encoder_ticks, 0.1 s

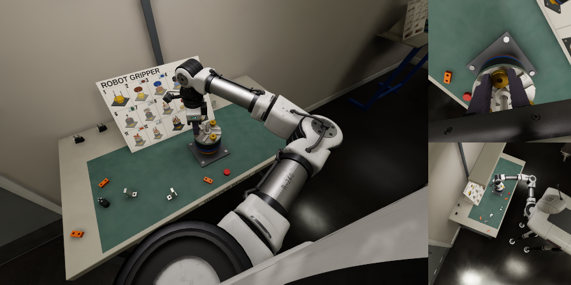R joints 69 90 -84 108 92 -96 -36, 700 -128 988, 0 0 -100, 96 -27 0, 24. Torso joints 689. Base. Head -21 51. Camera 241 -27 1475, 59 -22 -78, -36 -93 0
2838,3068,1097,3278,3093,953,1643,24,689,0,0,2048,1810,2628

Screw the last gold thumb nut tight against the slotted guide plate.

2840,3068,1099,3282,3094,953,2009,0,688,0,0,2048,1811,2628
